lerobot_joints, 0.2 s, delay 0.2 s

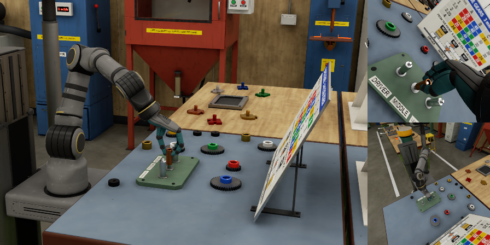R joints 88 -27 52 118 54 59 -61, 425 -76 64, 0 0 -100, 99 11 0, 10, tips 14 27 104, 20 49 105, 5 51 105. Torso joints 358. Base. Camera 818 -1370 558, -25 92 -29, 96 27 1
{"j1.pos": 88.0, "j2.pos": -26.8, "j3.pos": 52.3, "j4.pos": 117.5, "j5.pos": 53.7, "j6.pos": 58.6, "j7.pos": -60.9, "grip.pos": 13, "thumb_x.pos": 13.6, "thumb_y.pos": 27.5, "thumb_z.pos": 104.1, "index_x.pos": 19.7, "index_y.pos": 49.3, "index_z.pos": 104.5, "middle_x.pos": 5.3, "middle_y.pos": 51.1, "middle_z.pos": 104.7, "t1.pos": 357.6, "forward.pos": 0.0, "left.pos": 0.0, "turn_left.pos": 0.0}

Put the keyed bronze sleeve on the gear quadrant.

{"j1.pos": 87.6, "j2.pos": -26.1, "j3.pos": 52.8, "j4.pos": 119.3, "j5.pos": 54.2, "j6.pos": 56.4, "j7.pos": -62.1, "grip.pos": 0, "thumb_x.pos": 11.7, "thumb_y.pos": 39.2, "thumb_z.pos": 100.2, "index_x.pos": 19.1, "index_y.pos": 46.6, "index_z.pos": 103.7, "middle_x.pos": 5.4, "middle_y.pos": 43.9, "middle_z.pos": 101.9, "t1.pos": 357.5, "forward.pos": 0.1, "left.pos": -0.2, "turn_left.pos": 0.0}
